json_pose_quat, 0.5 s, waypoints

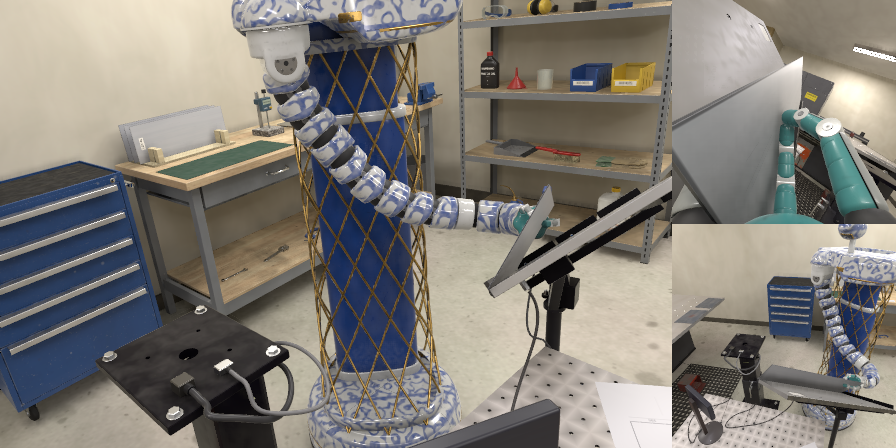R 461 380 102, 92 -20 35, -20 -98 -2, 6, tips 0 -16 146, 10 0 146, -4 6 144. Camera 1598 -69 613, -93 -2 -37, 2 99 -11
{"arm": {"position": [0.461, 0.380, 0.102], "rotation": [0.078, 0.568, -0.068, 0.817], "gripper": 0.006, "thumb": [0.000, -0.016, 0.146], "index": [0.010, 0.000, 0.146], "middle": [-0.004, 0.006, 0.144]}}

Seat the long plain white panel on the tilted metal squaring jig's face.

{"arm": {"position": [0.421, 0.418, 0.091], "rotation": [0.120, 0.645, 0.083, 0.750], "gripper": 0.044, "thumb": [0.000, -0.036, 0.146], "index": [0.023, 0.013, 0.146], "middle": [-0.023, 0.013, 0.146]}}
